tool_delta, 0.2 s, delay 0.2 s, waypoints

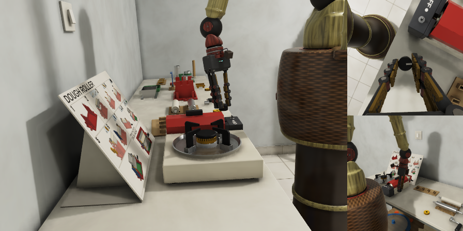R 168 260 1072, 11 98 -18, -88 1 -48, 32. Base. Camera 371, -2 27 96, 100 7 0

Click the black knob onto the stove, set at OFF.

R528510478508500466468 B500500500
